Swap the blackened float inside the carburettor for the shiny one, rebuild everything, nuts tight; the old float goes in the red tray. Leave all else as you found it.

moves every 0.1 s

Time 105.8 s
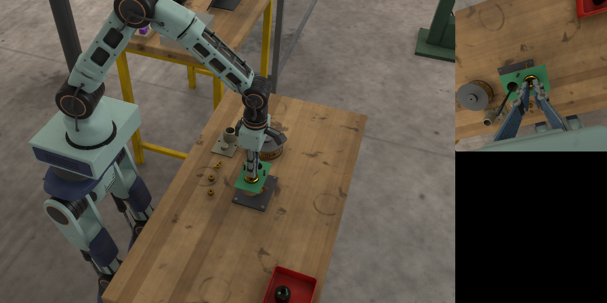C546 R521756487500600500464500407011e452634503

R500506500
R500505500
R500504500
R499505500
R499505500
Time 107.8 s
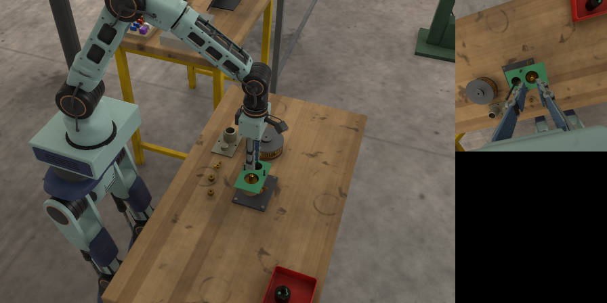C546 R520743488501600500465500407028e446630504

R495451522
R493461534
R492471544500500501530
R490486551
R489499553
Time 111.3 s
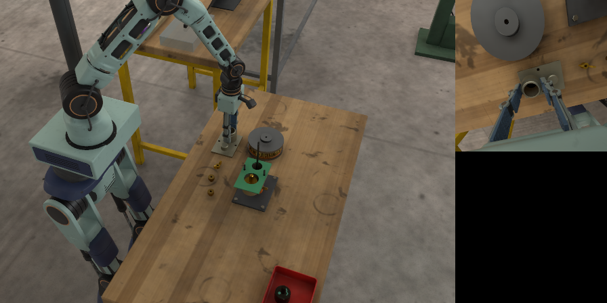C546 R505786558500600500464500407048e461644535

hold
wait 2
R501486499
R501471497
R503458492
R504453486500500500500
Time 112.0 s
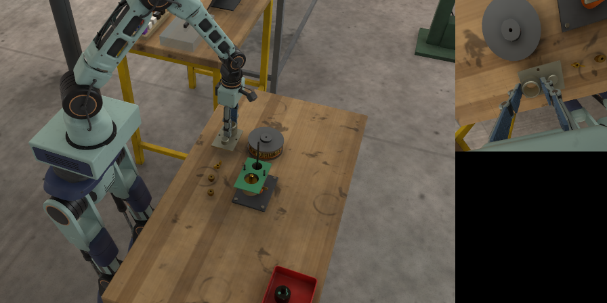C546 R506775557500600500464500407047e455638531

R507451480
R509454475
R510457472
R511459470
R511461469
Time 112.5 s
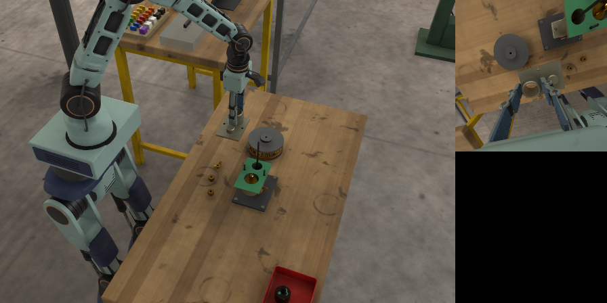C546 R510751543500600500464500407047e444629521

R512460466
R512463465
R513465464
R514467462
R514469460
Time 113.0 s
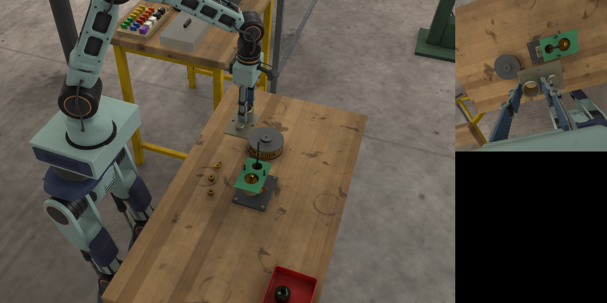C546 R517731524500600500464500407047e438625514

R514472459500499500500
R514477458
R514488459
R512502465
R509521476
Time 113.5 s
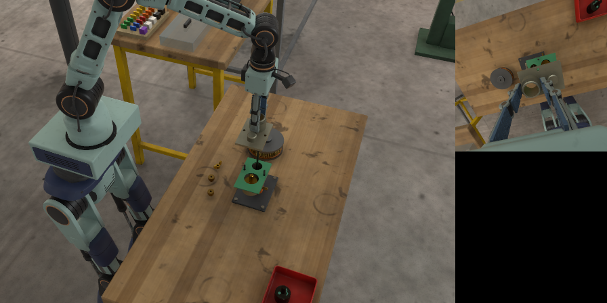C546 R525723502500600501465501407047e441627508

R504538489
R500547497
R499547500
R499540501
R500528501
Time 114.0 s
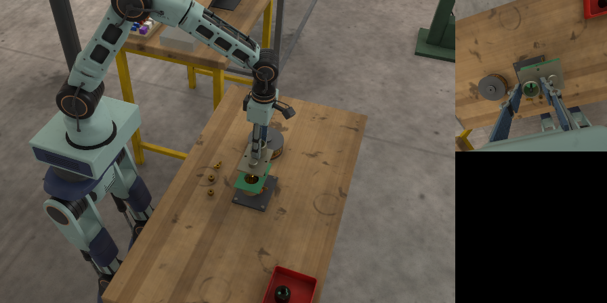C546 R526746499500600500465500407047e450632506

R499514501
R499503500
hold
hold
R500499500
R500500500499501500500
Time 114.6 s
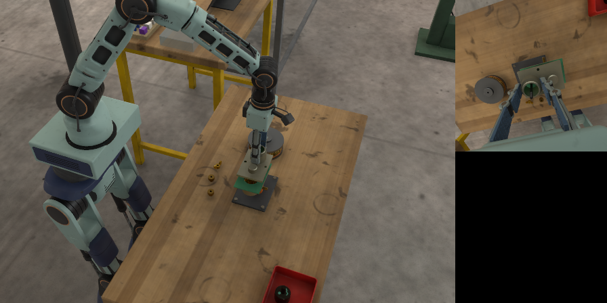C546 R526750499500600500465500407047e452633506

R499501501
R499503501
R499504500
R499504499
R500504500
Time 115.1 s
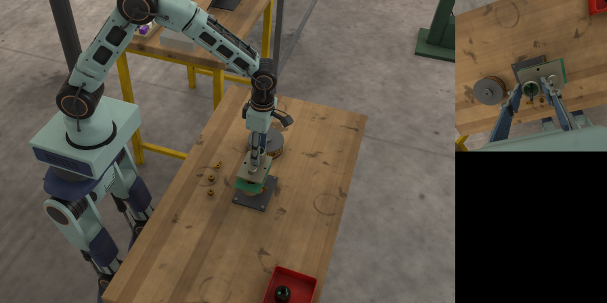C546 R525752499500600500464500407047e452634506

R500504500
R500505500
R500505500
R500504500
R500504500
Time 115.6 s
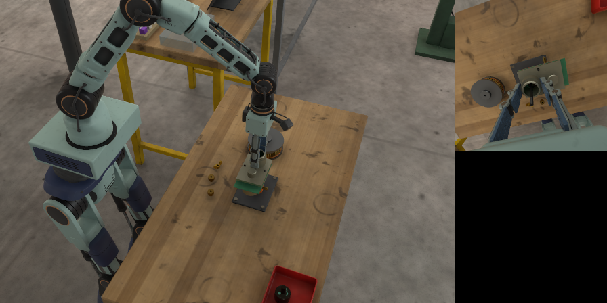C546 R526755499500600500464500407047e454635506

R500504500
R500504500
R500503500
R500502500
hold
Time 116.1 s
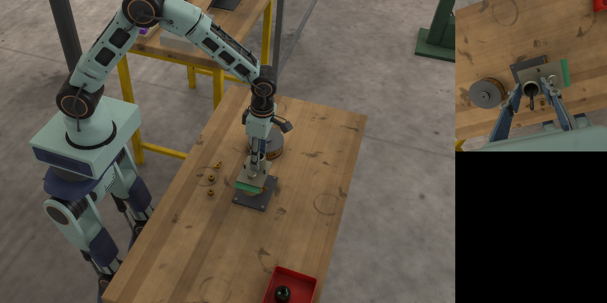C546 R526757499500600500464500407047e455636506

hold
R500501500500500500510
hold
hold
hold
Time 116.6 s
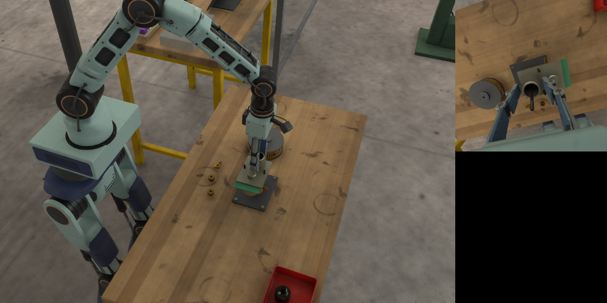C546 R526757499500600499464500407058e455636506

R499492500
R499478500
R498464499500502500500
R496454499500506500500
R487457498500510500500
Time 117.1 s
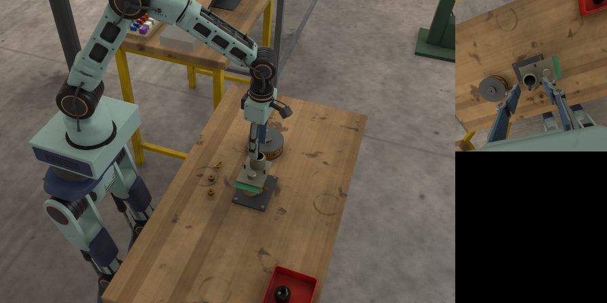C546 R524740499501600499458500409058e448631507

R474470496500512500500
R464492494501514501500
R459513492501516501500
R459529492500517501500
R462538494499517500500
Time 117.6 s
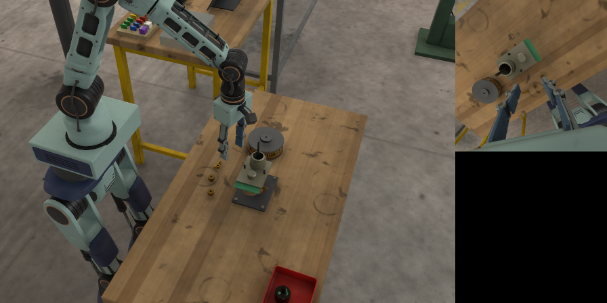C546 R506742496500600500436500423058e434624508

R469543495500516500468
R473546495500516501500
R478549495500517501500
R483549498500516500500
R488544499500513500500
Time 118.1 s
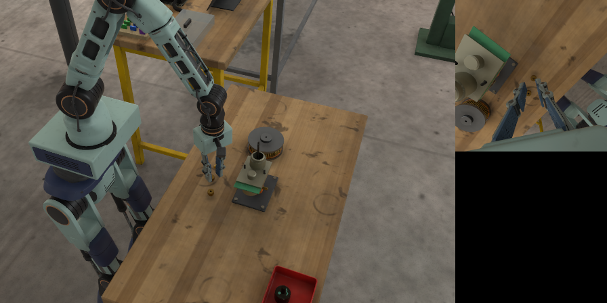C546 R491770493500600500414500448026e442627507

R493536499499508500500
R498523499
R500510500500501500500
R500501500
hold
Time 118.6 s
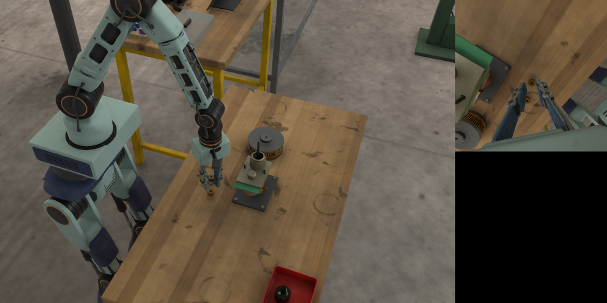C546 R490778493500600500412500453026e450632506

hold
R500510500
R500519500
R500522501
R500520501
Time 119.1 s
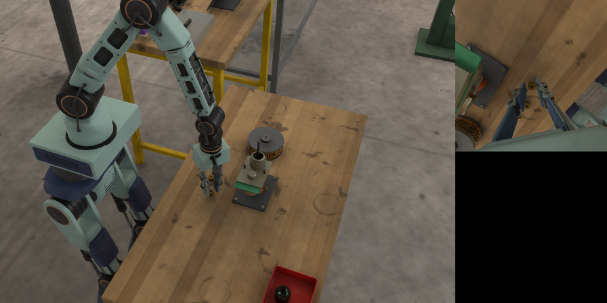C546 R490786493500600500412500453026e455636505

R500512500
hold
R500500500500500499500
R500500500500500499489
R500500500
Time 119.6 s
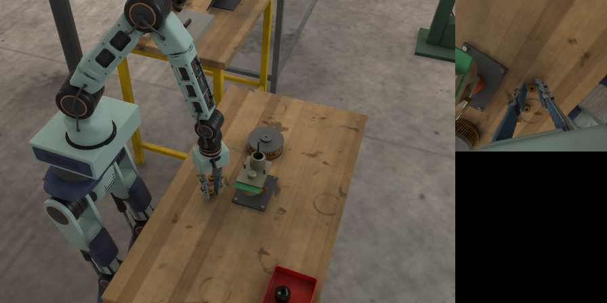C546 R491788493501600500412500453024e457637504

hold
hold
hold
R500500500500500500493
hold
R500500500500500500504
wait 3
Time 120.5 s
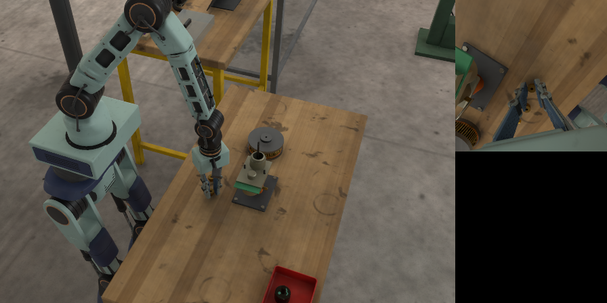C546 R490788493501600500412500453020e457637504

R502486500500499500500
R505470499500497500500
R511458499500493500500
R518454499500489501500
R523452498500486501500
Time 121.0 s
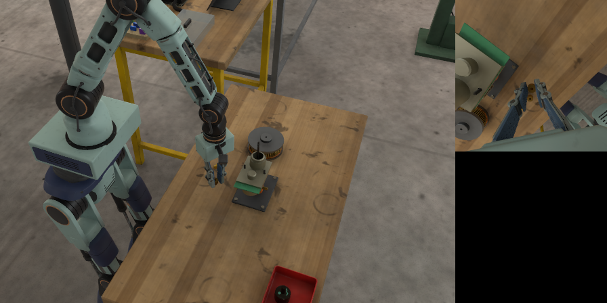C546 R494774493501600500416501446020e446630506

R525454498500486500500
R527454498500486500500
R528455497500485500500
R531456497500485500500
R533458497500485500500
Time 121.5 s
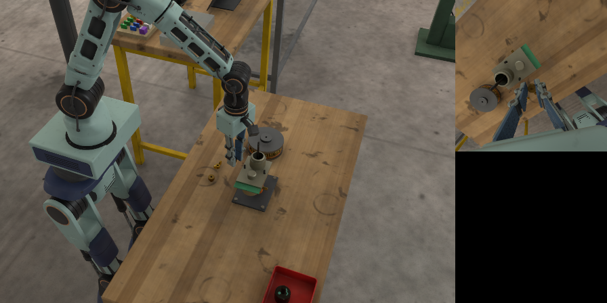C546 R510746492501600500435500424020e439626506

R536463497500486500500
R539470496500486500500
R537487497500487500500
R532507498500489500500
R521528498500491500500
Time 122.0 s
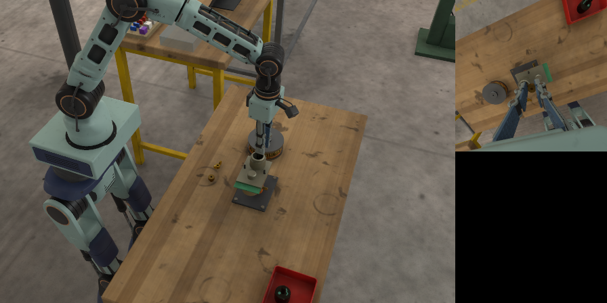C546 R527734490500600500454500411020e449632504

R512541499500492499500
R505540499500495499500
R500530500500498499500
R499515500
hold
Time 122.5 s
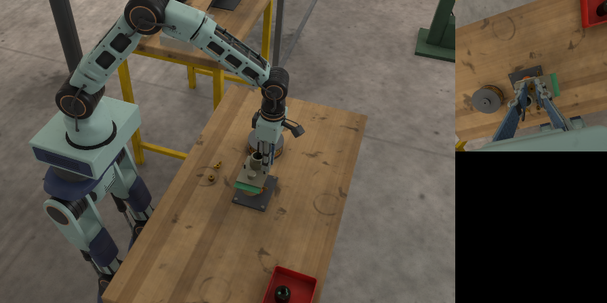C546 R532752490500600500463500407020e457638502

R500500500
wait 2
R500501500
R500502500
R500504500
R500505500
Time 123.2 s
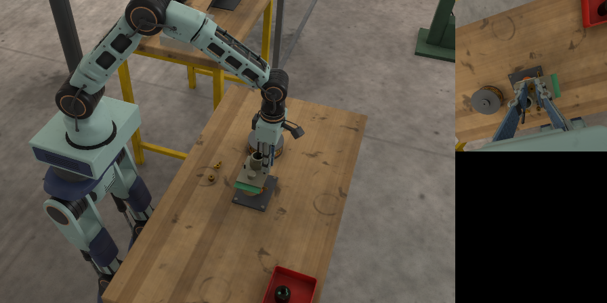C546 R532753490500600500463500407020e457638502

R500505500
R500505500
R500505500
R500506500
R500505500
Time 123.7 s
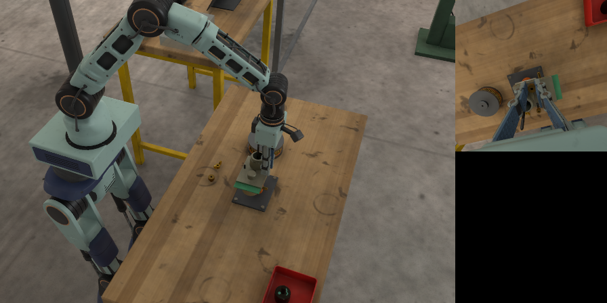C546 R532756490500600500463500407020e458639502

R500504500
R501503500
hold
hold
R500503499500521500500
R498503498500544500500
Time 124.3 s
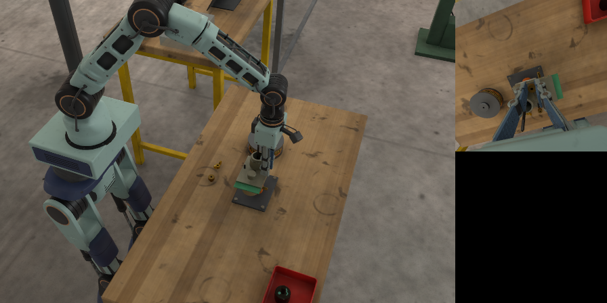C546 R532756490500600500453500412020e459639502

R498503498500555500500
R497503499500558500500
R497503500500560500500
R497502500500554501510
R499501501500519501503
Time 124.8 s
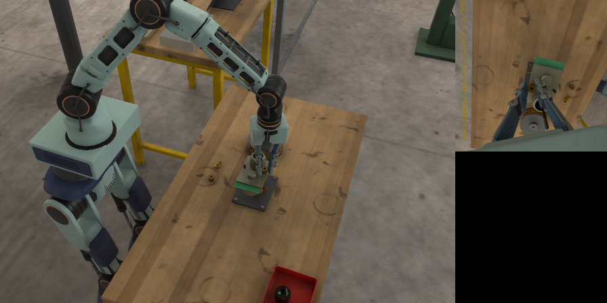C546 R530757489500600501400500495023e459639510

R501499500499483500500
R501499500500465500500
R502499501500465500500
R501500507500477500500
R498500512
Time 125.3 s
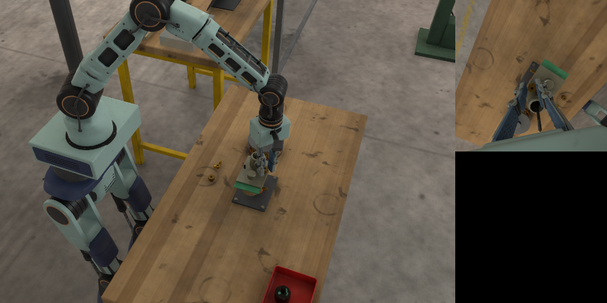C546 R531756489500600500410500455023e459639507

R495500509
R494500500
R500500487
R508500479
R510500484
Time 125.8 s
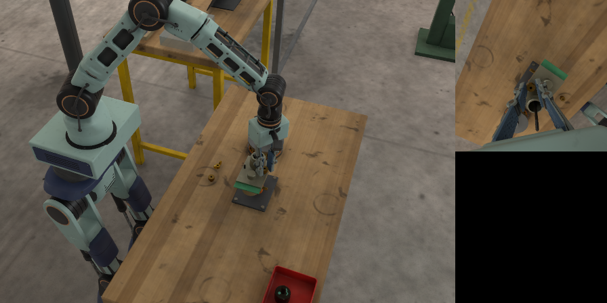C546 R531756488500600500412500452024e459639506

R508500497
R501500513
R492500520
R489500516
R492500504
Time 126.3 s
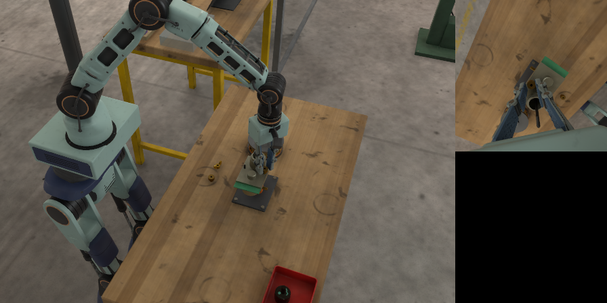C546 R530756492500600500412500453023e458638508

R500501488
R508500479
R510501484
R508501497
R500500513
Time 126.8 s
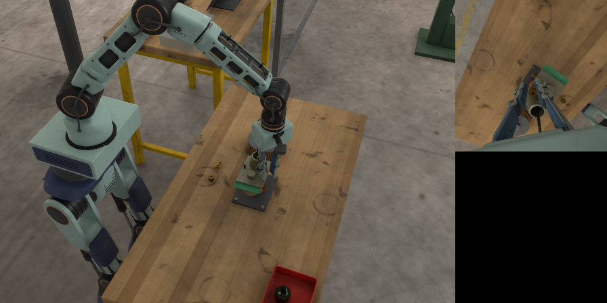C546 R533757487500600500412500453023e461640506

R492500520
R489500516
R492500504
R500500487
R508500479
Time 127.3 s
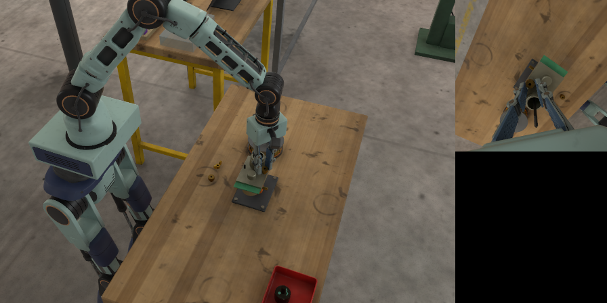C546 R529757492500600500412500453024e458638507

R511500484
R508500497
R500500513
R492500520
R490500516
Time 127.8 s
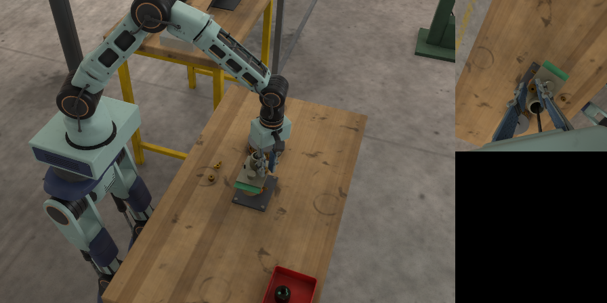C546 R531757490500600500412500453024e459639508

R492500503
R500500488
R508500479
R511500484
R508500497
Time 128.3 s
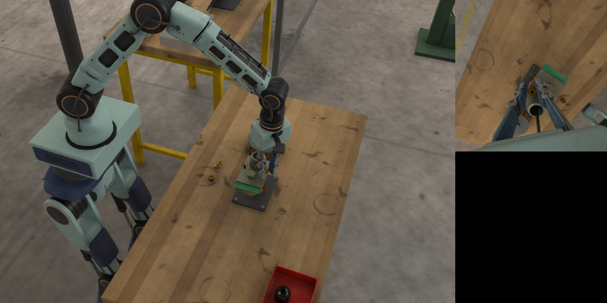C546 R532757486500600500412500453023e460640506

R500500514
R492500520
R490500516
R492500503
R500500488
